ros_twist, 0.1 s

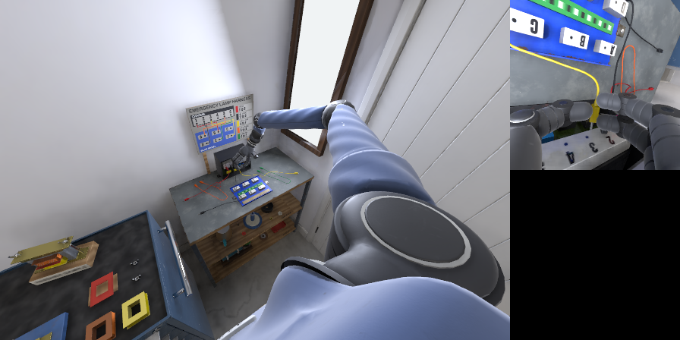R 832 -536 903, 12 55 -83, -5 83 55, 4, tips 0 -15 159, 15 11 160, -15 13 160. Base. Head -41 41. Camera 120 -65 1642, 56 -49 -67, -66 -75 0

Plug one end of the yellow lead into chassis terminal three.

twist: {linear: {x: -0.004, y: 0.001, z: -0.001}, angular: {x: 0.00, y: 0.00, z: 0.00}}
gripper: {position: 0.000}
thumb: {thumb_x: 0.000, thumb_y: 0.000, thumb_z: 0.000}
index: {index_x: 0.000, index_y: 0.000, index_z: 0.000}
middle: {middle_x: 0.000, middle_y: 0.000, middle_z: 0.000}
cmd_vel: {linear: {x: 0.000, y: 0.000}, angular: {z: 0.00}}
head: {pan: 0.00, tilt: 0.00}
